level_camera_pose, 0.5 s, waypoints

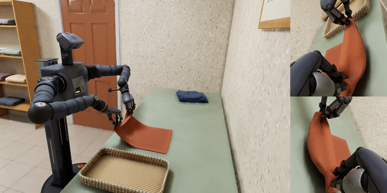R -167 565 1098, 23 97 -7, 79 -14 60, 2, tips 15 37 126, 21 54 127, 4 54 126, -12 47 122, -28 49 109. L -108 564 1295, 23 97 -7, -22 12 97, 0, tips 16 -38 125, 21 -51 126, 5 -51 125, -12 -47 122, -28 -49 109. Base. Camera 691, 1 33 95, 100 -2 0
R458641524523597493579486560002t500500500i500500500m500500500r500500500l500500500 L473641574523597493478512597000t500500500i500500500m500500500r500500500l500500500 B500500500

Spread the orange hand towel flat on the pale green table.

R459615524502600499580499560000t504536483i498478490m501489494r500501500l500501500 L473614573502600500477501597000t503467484i498520490m500509495
